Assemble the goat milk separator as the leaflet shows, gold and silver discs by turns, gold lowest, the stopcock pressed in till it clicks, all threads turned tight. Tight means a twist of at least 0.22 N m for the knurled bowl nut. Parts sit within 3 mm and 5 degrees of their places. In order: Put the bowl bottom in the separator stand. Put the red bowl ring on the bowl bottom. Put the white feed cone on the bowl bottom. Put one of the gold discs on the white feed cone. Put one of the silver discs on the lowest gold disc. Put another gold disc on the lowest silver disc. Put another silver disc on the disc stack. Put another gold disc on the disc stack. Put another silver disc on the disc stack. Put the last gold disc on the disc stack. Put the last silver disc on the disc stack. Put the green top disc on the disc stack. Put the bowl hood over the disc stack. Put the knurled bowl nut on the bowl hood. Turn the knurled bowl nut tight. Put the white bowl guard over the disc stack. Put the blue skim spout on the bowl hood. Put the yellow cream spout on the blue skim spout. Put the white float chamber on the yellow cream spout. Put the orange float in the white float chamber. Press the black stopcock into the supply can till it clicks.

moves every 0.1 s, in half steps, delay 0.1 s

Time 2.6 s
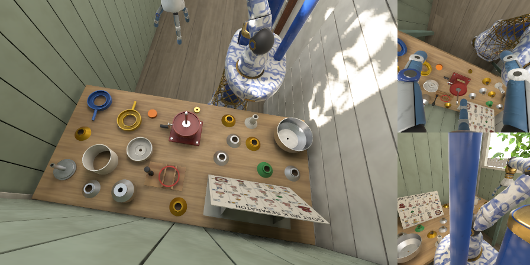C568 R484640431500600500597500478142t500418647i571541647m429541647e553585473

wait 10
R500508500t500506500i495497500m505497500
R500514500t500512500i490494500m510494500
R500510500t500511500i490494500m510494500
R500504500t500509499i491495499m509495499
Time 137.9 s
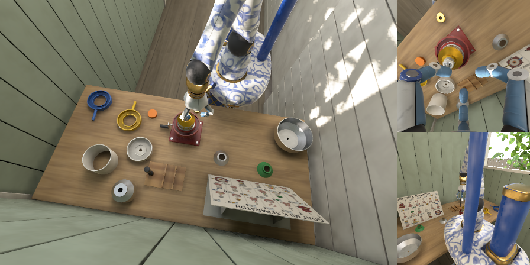C568 R511668338500600500523500403049t500467633i528516633m472516633e542554394

R575540440
R567560447
R558574453
R552584457
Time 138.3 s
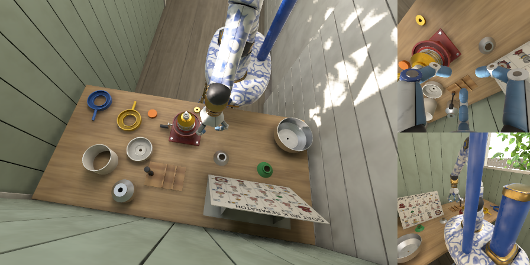C568 R525679327500600500523500403049t500467633i528516633m472516633e540558381

R548588462
R546590462
R544590464
R544592464
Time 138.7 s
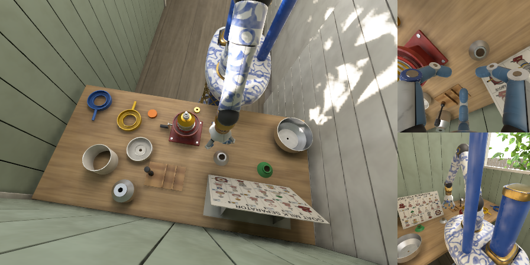C568 R535698319500600501523500403049t500467633i528516633m472516633e538568364

R542592466
R538592468
R533592474
R523580483
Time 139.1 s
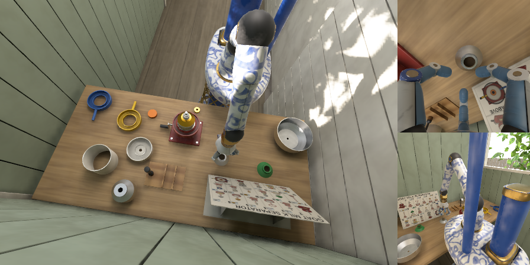C568 R544717312500600501523500403049t500467633i528516633m472516633e542581347

R510560492
R502538498
hold
hold
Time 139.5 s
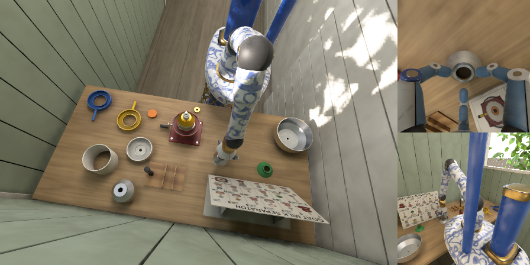C568 R545726311500600500523500403049t500467633i528516633m472516633e543588342

R500500500
hold
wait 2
R500508500
R500516500
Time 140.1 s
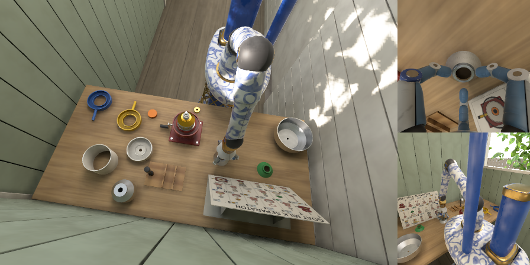C568 R545726311500600500523499403049t500467633i528516633m472516633e543588341

R500518500
R500516498
R500510500
hold
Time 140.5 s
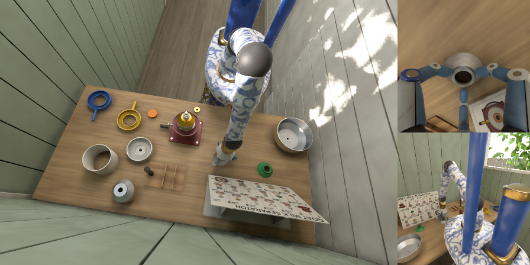C568 R545730311500600500523500403049t500467633i528516633m472516633e543591340

hold
hold
Rt500503499i498499500m502499500
Rt500509499i493496500m507496500
Rt500501500i499500500m501499500
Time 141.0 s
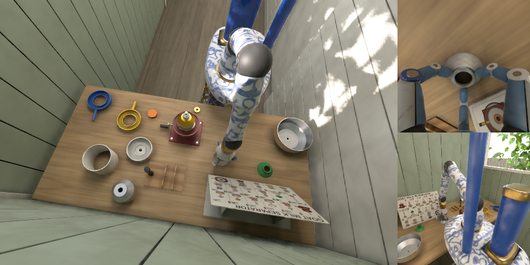C568 R545730311500600500523500403044t500470633i526515633m474515633e543591340

Rt500502499i496498498m504498498
Rt500501498i496498497m504498497
Rt500505498i493496497m507496497
hold
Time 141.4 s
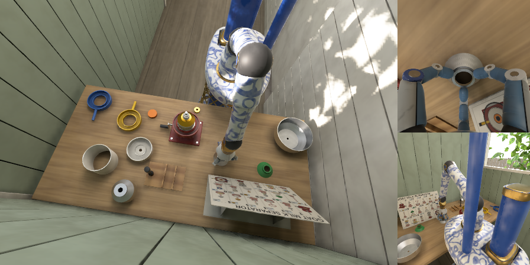C568 R545730311500600500523499403038t500472632i523513631m477513631e543591340

hold
hold
R500482500
R498458500
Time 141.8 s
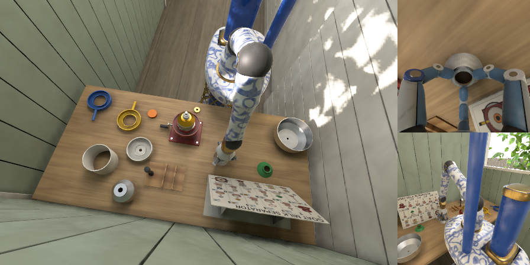C568 R545728311500600500523500403037t500473632i523513632m478513632e543590341

R488430509
R477412519t500504498i495497498m505497498
R461406530
R452408538502500500500t500506498i493496497m506496497
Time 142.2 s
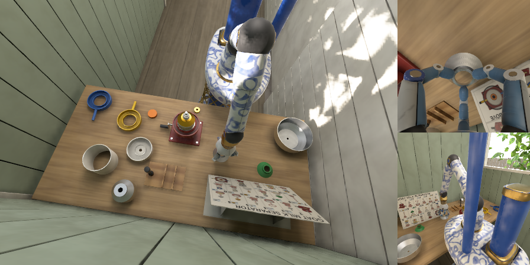C568 R540711314500600499523499403036t500473632i523513632m478513632e540576352

R444410543
R444410543t500506497i492495495m508495496
R444410545
R444410545t500507496i490495494m509495495
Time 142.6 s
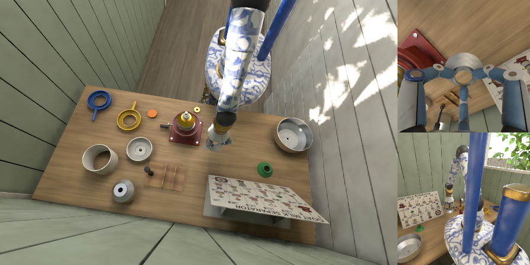C568 R529692323500600499523499403036t500473633i523513632m478513632e536564371

R442412545
R440416547
R433432555
R423450562
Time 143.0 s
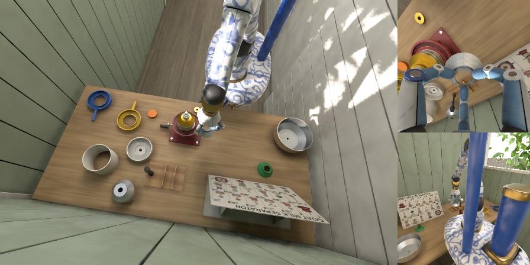C568 R516675334500600499523499403036t500473632i523513632m478513632e539556388

R417472564
R419490562
R436500551
R456502536
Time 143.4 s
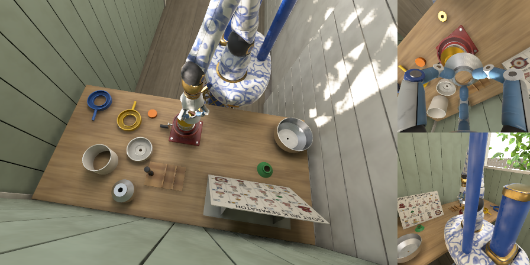C568 R501672346501600500523499403036t500473632i523513632m478513632e538555394

R477500517
hold
hold
hold
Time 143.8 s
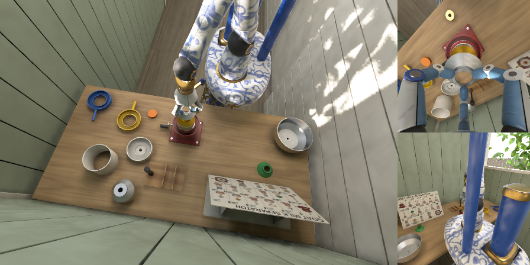C568 R498672348500600500523500403036t500473632i523513632m478513632e537555394

hold
R500520502
R498542502
R498558502
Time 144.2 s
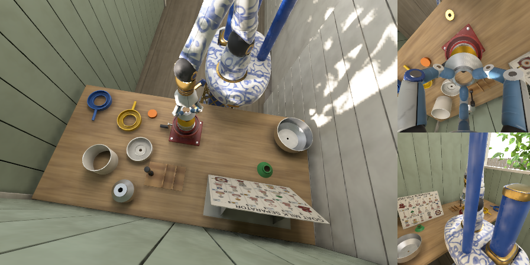C568 R498676349500600500523500403036t500473632i523513632m478513632e535556392

R500562500
R502556500
R500544500
R500524500
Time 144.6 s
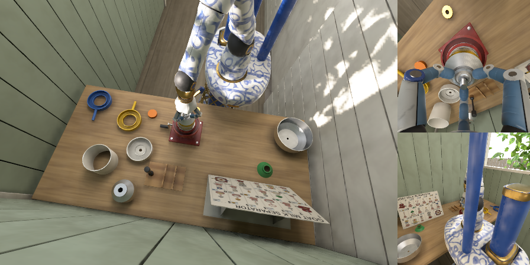C568 R498688349500600500523500403036t500473632i523513632m478513632e528560386

hold
hold
Rt500505498i492497497m506495497
Rt500502499i497499499m502498499
Rt500499500i501500500m499500500
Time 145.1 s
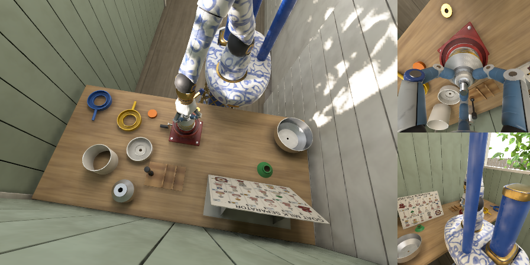C568 R498689349500600500523500403036t500473632i523513632m478513632e527560385

Rt500498500i501501500m499501500
Rt500498500i502501500m498501500
Rt500497500i503502500m497502500
Rt500496501i504502501m496503501
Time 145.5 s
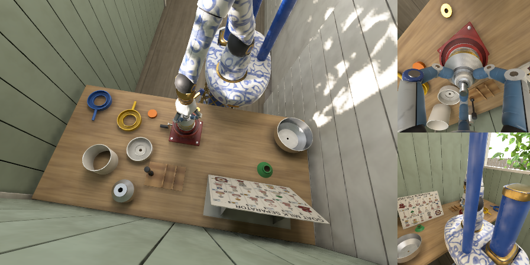C568 R498689349500600500523500403041t500471632i524514632m476514632e527560385

hold
R500496500
R500472500i501501501m498500501
R500444500
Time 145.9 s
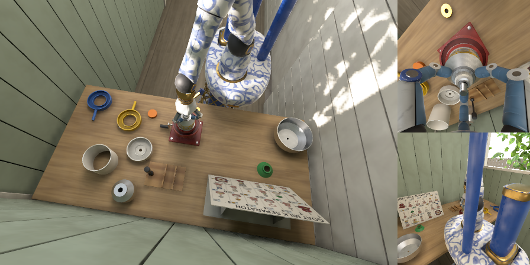C568 R498687349500600500523500403047t500468633i527515633m473516632e529559386

R504418500
R510402496
R525396487i501500500
R543406478
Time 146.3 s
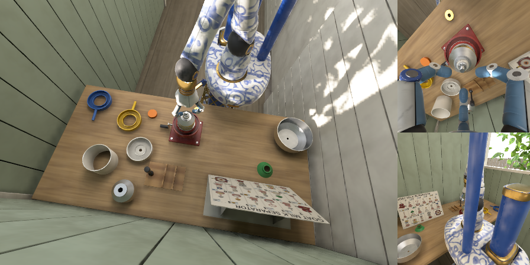C568 R500667348499600500523500403048t500468633i528516633m472516633e541554396

R568436467
R586468456
R596498449
R598520449
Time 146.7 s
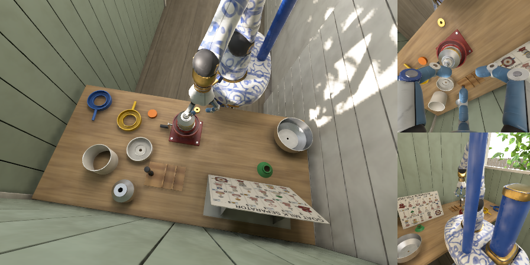C568 R516659339499600500523500403049t500468633i528516633m472516633e548552400

R598536451
R594546453
R590554454
R588560456
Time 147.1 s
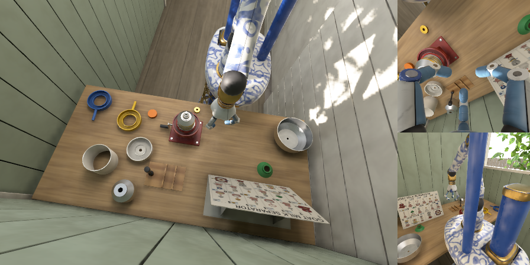C568 R536668329499600501523501403049t500468633i528516633m472516633e546554391

R588562456
R588562456e490526426
R586562458
R586562458
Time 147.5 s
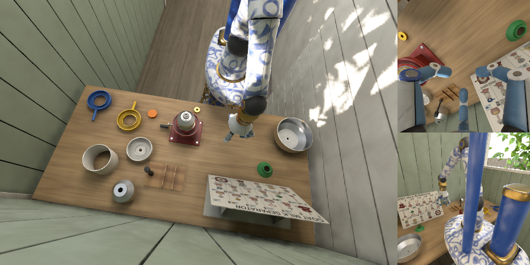C568 R553681320500600501523501403049t500468633i528516633m472516633e545560375

R588562458
R588562456
R586562456
R586562458498500500500
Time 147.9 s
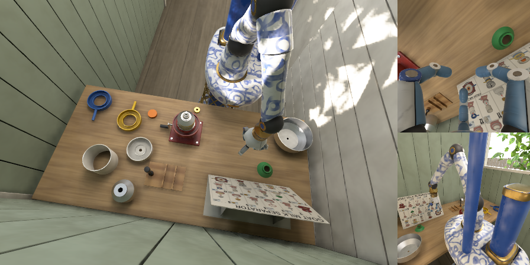C568 R571693311500600501523501403049t500468633i528516633m472516633e551569359

R588562458
R586564458
R586564458
R582566458
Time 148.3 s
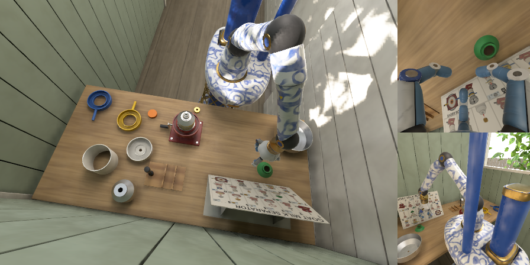C568 R589706302500600501523501403049t500468633i528516633m472516633e563582346

R574572464
R561578471
R537568482
R518552491
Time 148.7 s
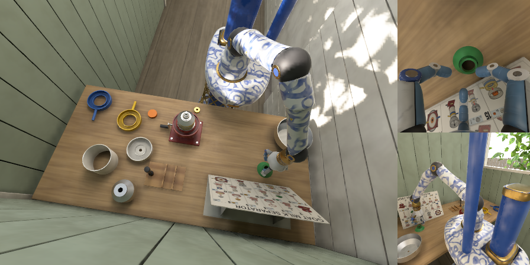C568 R602721295499600501523501403049t500468633i528516633m472516633e572596338

R506528498
hold
hold
R500500500
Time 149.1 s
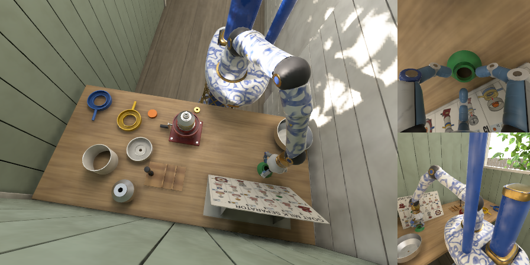C568 R603725295500600500523500403049t500468633i528516633m472516633e573599337

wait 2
R500510498
R502522498
R502526498
R500520500
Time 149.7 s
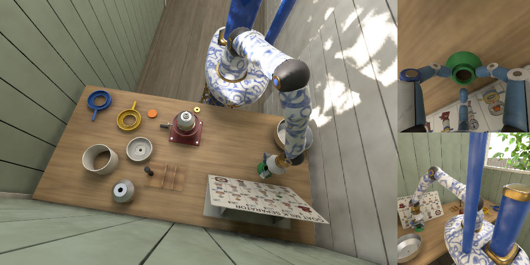C568 R603728295500600500523500403049t500468633i528516633m472516633e574602336

R500512502
hold
R500500500
hold
Rt500502499i497499499m502499499
Rt500508499i493496499m507496499
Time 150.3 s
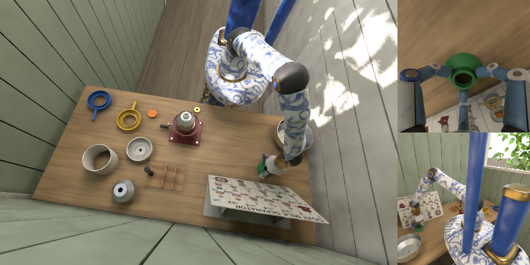C568 R603730295500600500523500403049t500468633i528516633m472516633e574603335

Rt500500501i499500500m501500500
Rt500502499i496498498m504498498
hold
Rt500506498i493496497m507496497
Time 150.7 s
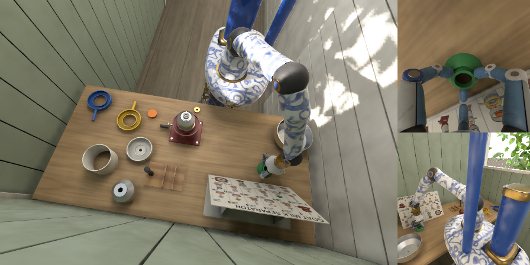C568 R603730295500600500523500403039t500471632i524514632m476514631e574603335

Rt500506499i493496498m507496498
Rt500506499i493496498
Rt500506498i493496497m507496497
R500496500t500506497i492495496m508495496
R500480500t500507497m509495496
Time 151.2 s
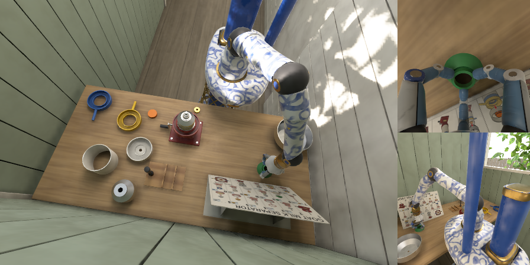C568 R603730295500600500523500403037t500473632i523513632m477513632e574602335

R496460502i491494495m510495495
R480438509
R461424520
R435430531
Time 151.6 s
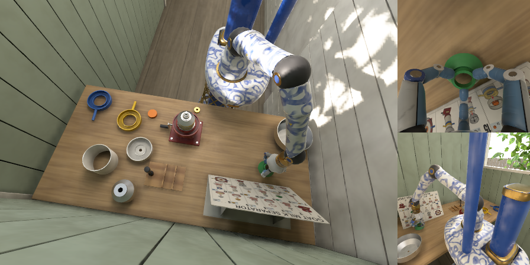C568 R600720296500600500523500403036t500473632i523513632m478513632e570592340

R418442540
R410448544
R410450546e434442543
R408450547
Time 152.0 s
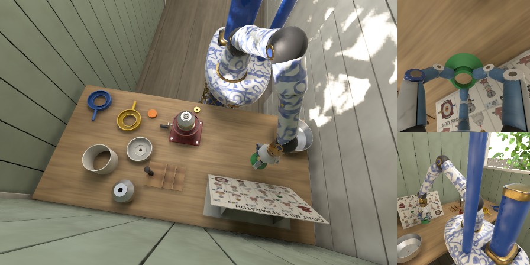C568 R583707305500600499523499403036t500473633i523513632m478513632e558578349

R408450545
R408450545
R408450547
R408450547
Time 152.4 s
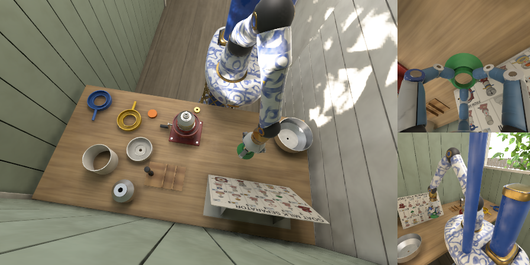C568 R565697314500600499523499403036t500473633i523513632m478513632e547567362

R410450546
R408450547
R408450545t500508496i490495495m509494495
R408450545
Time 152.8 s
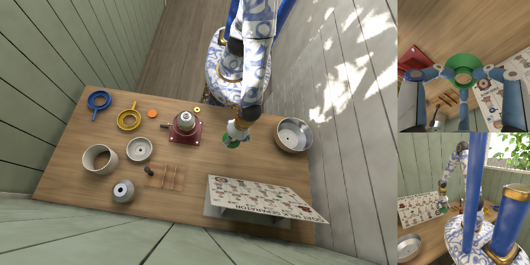C568 R545686324500600499523499403036t500473633i523513632m478513632e540559377

R410450544
R410452546502500500500
R408456547
R404466549
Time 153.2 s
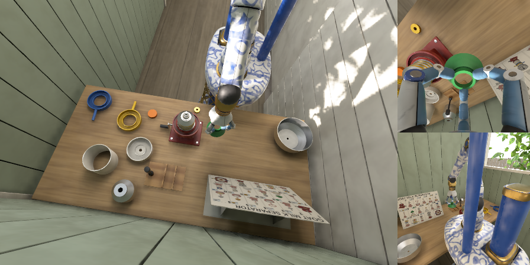C568 R527676334500600499523499403036t500473632i522513632m478513632e540555391

R402476549
R402488547
R408496545
R428502536
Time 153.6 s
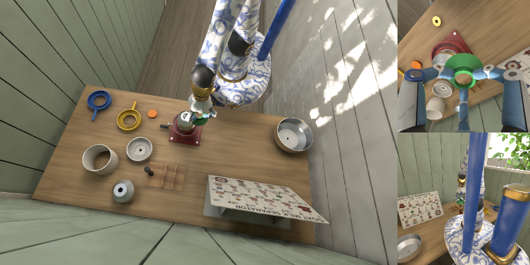C568 R506672344501600500523500403036t500473632i522513632m478513632e538554395

R451502524
R475502513
hold
hold
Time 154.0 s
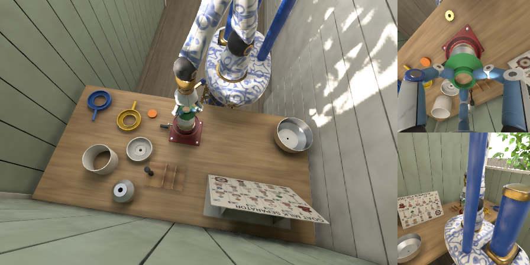C568 R498672349500600500523500403036t500473632i522513632m478513632e535555395

hold
hold
R500518500
R500538500
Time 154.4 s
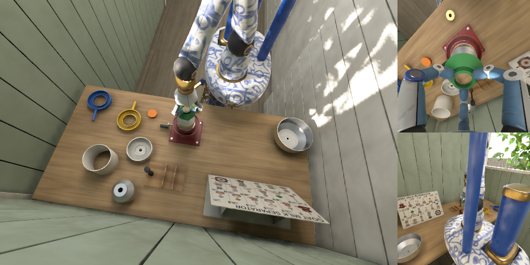C568 R498672349500600500523500403036t500473632i522513632m478513632e535555395

R498554500
R498558500
R500552500
R502540500
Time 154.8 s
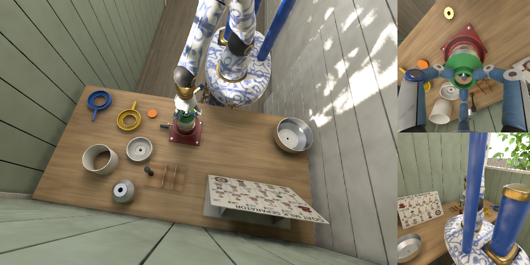C568 R497684349500600500523500403036t500473632i522513632m478513632e527559389

R502522500
R500508500
hold
hold
